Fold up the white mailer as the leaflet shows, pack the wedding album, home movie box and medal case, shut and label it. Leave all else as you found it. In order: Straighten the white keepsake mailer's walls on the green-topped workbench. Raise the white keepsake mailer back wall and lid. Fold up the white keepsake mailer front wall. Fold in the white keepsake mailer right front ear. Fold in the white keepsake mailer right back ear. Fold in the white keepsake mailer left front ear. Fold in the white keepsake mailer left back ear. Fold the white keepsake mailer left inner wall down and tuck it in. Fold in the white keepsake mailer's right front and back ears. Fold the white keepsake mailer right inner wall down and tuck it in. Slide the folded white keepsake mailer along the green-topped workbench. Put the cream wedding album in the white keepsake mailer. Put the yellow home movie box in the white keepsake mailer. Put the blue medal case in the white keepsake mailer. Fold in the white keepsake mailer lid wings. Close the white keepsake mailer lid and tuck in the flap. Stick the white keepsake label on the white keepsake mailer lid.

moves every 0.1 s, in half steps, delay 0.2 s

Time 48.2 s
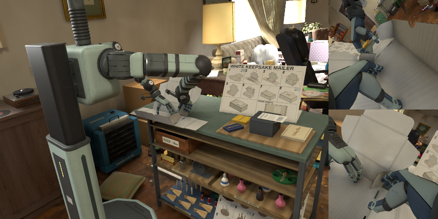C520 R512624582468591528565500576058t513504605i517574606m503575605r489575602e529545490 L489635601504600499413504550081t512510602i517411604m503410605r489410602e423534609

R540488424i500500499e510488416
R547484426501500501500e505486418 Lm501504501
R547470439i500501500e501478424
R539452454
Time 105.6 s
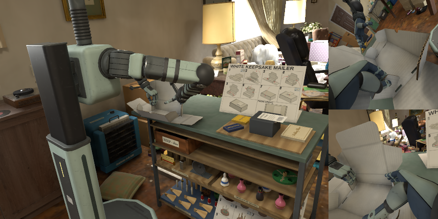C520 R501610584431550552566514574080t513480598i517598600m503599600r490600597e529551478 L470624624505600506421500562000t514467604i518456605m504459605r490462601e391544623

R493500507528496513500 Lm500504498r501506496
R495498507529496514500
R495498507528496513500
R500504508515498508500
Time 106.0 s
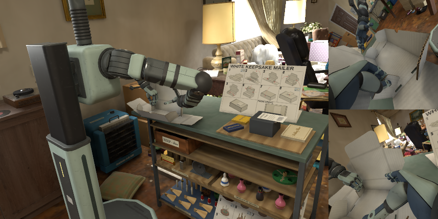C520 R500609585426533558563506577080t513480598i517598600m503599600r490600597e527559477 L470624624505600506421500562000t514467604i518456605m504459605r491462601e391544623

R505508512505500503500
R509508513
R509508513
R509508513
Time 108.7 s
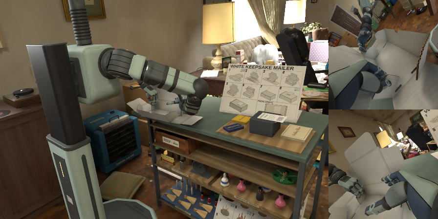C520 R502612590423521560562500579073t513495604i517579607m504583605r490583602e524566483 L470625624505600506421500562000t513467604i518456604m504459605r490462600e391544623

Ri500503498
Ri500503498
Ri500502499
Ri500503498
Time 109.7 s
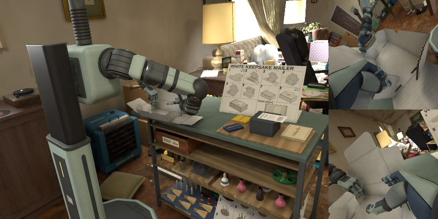C520 R503612590423521560562500579070t513498604i517580607m504581605r490582602e524566483 L470625624505600506421500562000t513467604i518456604m504459605r490462600e391544623

R497518497i500501500r499500500
R496520496
R496518496r498500500
Rr495500500
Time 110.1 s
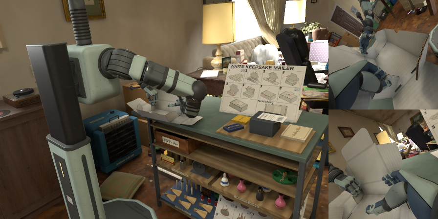C520 R504616591423521561562499579072t513497604i518581605m504581605r492582602e522569485 L470625624505600506421500562000t513467604i518456604m504459605r490462600e391544623

Rr494500500
Rr493500500
hold
Rr493500500
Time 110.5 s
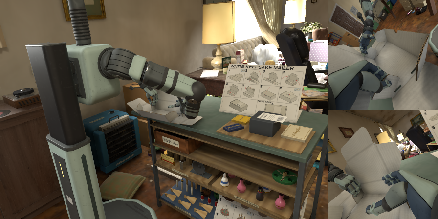C520 R503616591423521561562497579072t513497604i518582605m504581605r494582602e522569485 L470625623505600506421500562000t513467604i518456604m504459605r490462600e391544623

R497514497r492500500 Lt497482493i499512495m500503499r501504497
R497518497493500507500r492500501 Lt498494498i499504499m500501500r500501499
R497522497490500509500r492500501 Lt499500500i499500500m500499500r500499500
Rr493500501 Lt499500500i499499500
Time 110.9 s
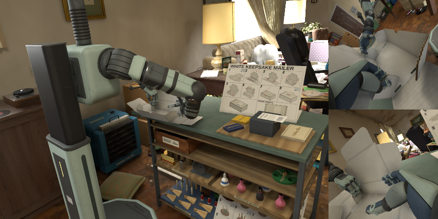C520 R503616591424521561562497578072t513497604i518582605m504581605r493582602e522569485 L470625623505600506421500562000t514467604i519456605m504459605r490462600e391544623

Rr492500500 Lt499500499i500499499r500499500
R496522498 Lt499500499i500499499m500499499r500499500
R496522498r491500500 L499496501t499502500i500497500m500497500r500497500
Rr490501500 L493476504506498497500t499507499i500493500m500491500r499490501
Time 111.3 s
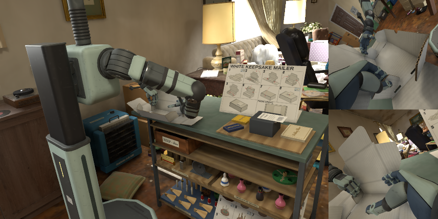C520 R504616591424521561562499578072t513497604i518582605m504581605r493582602e522569485 L470625623505600506421500562001t514469605i518454605m504457605r490461600e391544623

L483454505510496493500t499511500i500489501m500488501r500486502
Rr489501500 L470448497510496491500t499513499i500488500m500486500r500485502
L464452487510496491500t500511500i500488500m500487500r500485501
Rr488500500 L459466475509498495500t500510500i500488500m499488500r500490501
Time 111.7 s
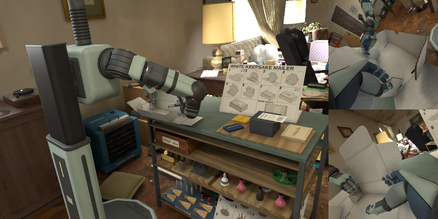C520 R504616591424521561563498578072t513497604i518582605m504581605r493582602e522569486 L468620624507599510420500561015t513476604i518447605m504449605r489452601e387541624

L455478465507500496500m499492500r500490500e441496500
Rr488499501e494512500 L454486461504500496500t500503500i500497500
Rr487499501 L453488459503500497500m500498500
L453490459503500497500r500498500
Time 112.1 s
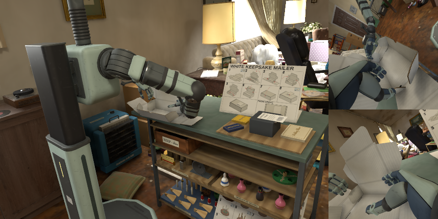C520 R504616591424521561563498578072t513497604i518582605m504581605r492583602e522569486 L461612620511598516419500559040t513487604i518434605m504435605r489438602e373537625

Rr487498500 L458490462503500497500
L474494477501500499500
Rr499500499
Rr508501500 L497498494
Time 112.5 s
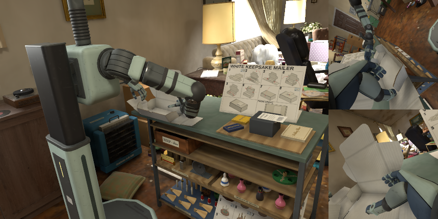C520 R503619590424523561562501578072t513497604i518582605m504581605r483582603e522570485 L450609611514597519419500559044t513489604i518432605m503432605r489432602e361537623

Rr509501500
Rr506500500
Rr503500500
R494492500495500494500 L505500506499500501500t500503500i500497500m500497500r500497500
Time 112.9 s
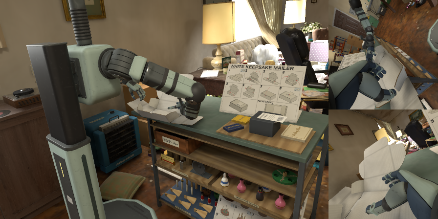C520 R503619591423521560562503578072t513497604i518582605m504581605r485582602e522570485 L449609610514597520419500559044t513489604i518432605m503432605r489432602e359537623

R483480499488500484500r501500500 L513498518494500505500
R479478500484500476500 L519496524490500507500
R483486505480500472500 L523496525490500507500
R487496509479498471500 L523496525490500507500
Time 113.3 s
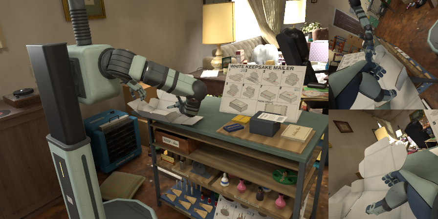C520 R502618591424527559562503578072t513497604i518582605m504581605r489582602e523567485 L450609611513598518419500559048t513491604i518430605m503430605r489430602e361537623

R490502509478498469500 L521496527491500508500
R490506509478500469500 L520498525491500508500
R488508511478500469500 L521496524490500507500
R489510512479498471500 L520496525490500507500
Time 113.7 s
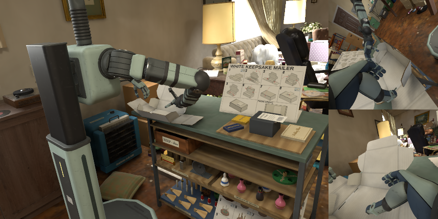C520 R499617592431548554562502578072t513497604i518582605m504581605r489582602e527558487 L454609616508599511419500559049t513492604i518430605m503430605r489429602e369535624

R489512512479498471500 L521496527491500508500
R489514512478500469500e493484546 L523498525491500508500
R489516512476500470500 L521498524490500507500
R489516512476500470500 L520498525490500507500
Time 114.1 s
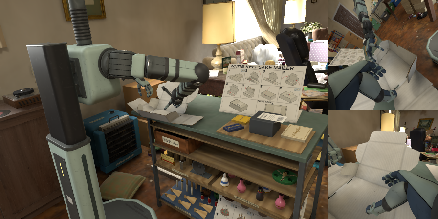C520 R497620595446573542562500579072t513497604i518582605m504581605r489582602e527553495 L460608622502600502419500559049t513492604i518430605m503430605r489429602e378534625

R488518511478500469500 L520498525491500508500
R487520512478500469500 L523496525491500508500
R487522512477500472500 L521496524491500508500
R487522512477500472500 L520496525491500508500
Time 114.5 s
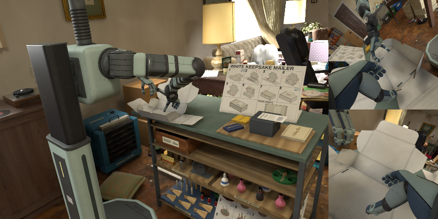C520 R495625597464589528562500578072t513497604i518582605m504581605r489582602e524549507 L464608628496600495420500559049t513492604i518430605m503430605r489429602e389533624

R487522512478500469500 L520498525490498507500
R490524509483500475500 L517496519
R496528504492500488500 L508498506499500501500
R497532497497500497500e488524508
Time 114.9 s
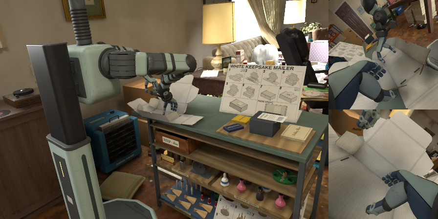C520 R493630600484598513562500579072t513497604i518582605m504581605r489582602e516547522 L469607634491599487419500559049t513492604i518430605m503430605r489429602e403534620

R499530496e491526502 L499498496
R497532494m500501501
hold
Rm500503502
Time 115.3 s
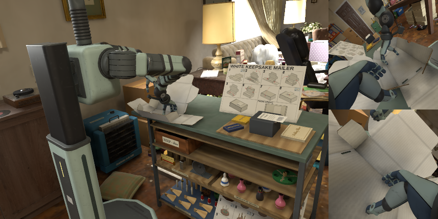C520 R493634601490599510562498578072t513496604i518582605m503580604r489582602e513550525 L470607635490599486419500559049t513492604i518430605m503430605r489429602e406534619

Rt500502500
Rt500503501m500504503r500501500
Rm500505503
Rt500504501
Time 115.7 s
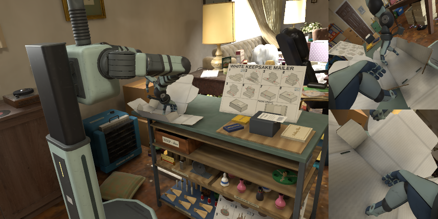C520 R493634601491599511563497578073t513495604i518582605m503579604r489581602e513551526 L470607635490599486419500559049t513492604i518430605m503430605r489429602e407534619

Rt500505501m500506503
Rm500507503
Rt500505501m500508503
Rt500505501
Rt500505501m500508502
Rt500505501m500509502 L504504502499500501500t500497500i500503500m500502500r500502500
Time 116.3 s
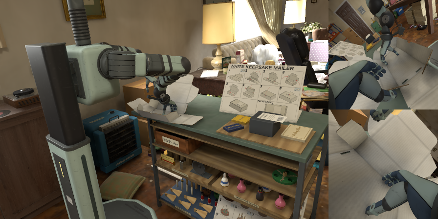C520 R493634601492599511563497578072t512495604i518582605m503579605r489582602e513551526 L470607634490599486419500559049t513492604i518430605m503430605r489429602e407534619

Rt500506501 L507526502496500504500t500494500i500506500m500505500r500505500
Rm500510502 L511552501494500505500r500505500e548546473
Rt501506500 L514564501494500505500t500495500i500505500m500505500r500505500
L514562501493498504500t500496500i500505500m500505500r500505500
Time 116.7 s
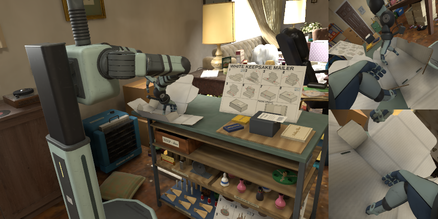C520 R493634601492599511563496578072t512496605i518582605m503580605r489582602e513551526 L470607634490598486419500559047t513490604i518431605m503431605r489430602e410536618

Rm501510501 L510538499494500505500t500496500m500505500r500505500
L506514497496500504500i500504500m500505500r500505500
Rt501506501m501511501 L507500499497500503500t500497500i500504500m500505500r500505500
L506502497497500503500t500497500i500504500m500505500r500505500
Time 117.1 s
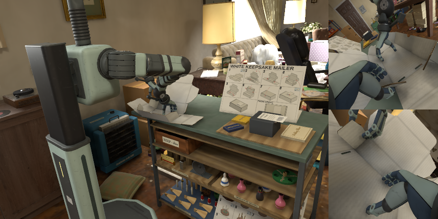C520 R493634601492599512562496578072t512496604i518582605m503580605r489582602e513551526 L472620634485597480419500559033t513484604i518439605m503438605r489438602e419548610

L507502499496500501500t500497500i500504500m500505500r500505500
L507502499494498503500t500496500i500504500m500505500r500505500
Rm501511501 L507502499t500496500i500504500m500505500r500505500
Rt501506502 L507502496497500503500t500496500i500504500m500505500r500505500
